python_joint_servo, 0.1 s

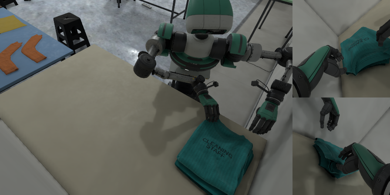R joints 109 13 -112 125 1 -82 108, 458 139 74, 59 28 -76, 67 35 65, 21, tips 15 29 124, 21 66 125, 4 65 125, -13 64 121, -28 65 110. L joints 96 98 -76 128 85 -39 10, 508 306 138, 29 -10 -95, -87 38 -31, 30, tips 15 -24 125, 21 -69 125, 4 -69 125, -13 -70 122, -27 -72 109. Torso joints 153. Base. Camera 1077 -118 852, -65 -11 -75, -22 97 5
right.servo_j([1.896, 0.226, -1.963, 2.178, 0.025, -1.434, 1.886])
right.gripper.move(0.021)
right.move_thumb(0.015, 0.029, 0.124)
right.move_index(0.021, 0.066, 0.125)
right.move_middle(0.004, 0.065, 0.125)
right.move_ring(-0.013, 0.064, 0.121)
right.move_little(-0.028, 0.065, 0.110)
left.servo_j([1.670, 1.718, -1.328, 2.226, 1.487, -0.685, 0.173])
left.gripper.move(0.030)
left.move_thumb(0.015, -0.024, 0.125)
left.move_index(0.021, -0.069, 0.125)
left.move_middle(0.004, -0.069, 0.125)
left.move_ring(-0.013, -0.070, 0.122)
left.move_little(-0.027, -0.072, 0.109)
torso.move(0.153)
base.move(0.000, 0.000, 0.000)

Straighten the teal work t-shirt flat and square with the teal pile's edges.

right.servo_j([1.908, 0.231, -1.953, 2.192, 0.048, -1.436, 1.883])
right.gripper.move(0.030)
right.move_thumb(0.015, 0.025, 0.124)
right.move_index(0.021, 0.069, 0.125)
right.move_middle(0.004, 0.069, 0.125)
right.move_ring(-0.013, 0.070, 0.122)
right.move_little(-0.028, 0.072, 0.109)
left.servo_j([1.671, 1.719, -1.326, 2.227, 1.489, -0.687, 0.173])
left.gripper.move(0.031)
left.move_thumb(0.015, -0.023, 0.124)
left.move_index(0.021, -0.070, 0.125)
